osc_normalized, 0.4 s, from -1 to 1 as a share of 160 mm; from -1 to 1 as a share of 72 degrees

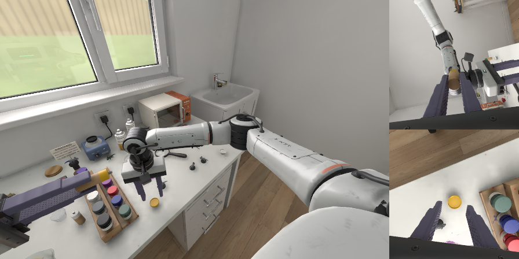R 491 -100 70, 0 0 -100, 34 94 0, 52. L 430 28 313, 0 -100 0, 9 0 -100, 22. Base. Head -35 34. Camera 143 -51 578, 68 -47 -56, -57 -82 0

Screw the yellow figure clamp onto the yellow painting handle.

[0.004, 0.003, -0.218, 0.000, 0.000, 0.000, 0.19, 0.000, 0.000, 0.000, 0.000, 0.000, 0.000, 1.00, 0.000, 0.000, 0.000, 0.000, 0.000]
